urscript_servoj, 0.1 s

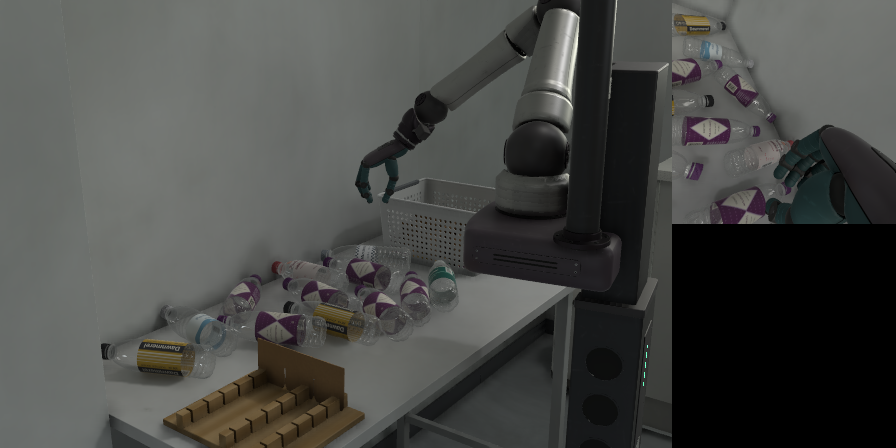R joints 84 45 58 112 -1 24 -69, 467 -176 982, 4 2 -100, 88 48 4, 20, tips 15 29 124, 21 64 125, 4 64 126, -13 65 121, -28 67 110. Torso joints 736. Base. Camera -303 1418 1453, 46 -84 -29, -88 -48 -2
servoj([1.4587, 0.7899, 1.0113, 1.9463, -0.0197, 0.4163, -1.2004])
rq_move(201)
set_thumb([0.015, 0.029, 0.124])
set_index([0.021, 0.064, 0.125])
set_middle([0.004, 0.064, 0.126])
set_ring([-0.013, 0.065, 0.121])
set_little([-0.028, 0.067, 0.110])
set_torso([0.736])
set_base([0.000, 0.000, 0.0000])

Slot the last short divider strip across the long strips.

servoj([1.3676, 0.7591, 1.0523, 2.0337, -0.0216, 0.3695, -1.1801])
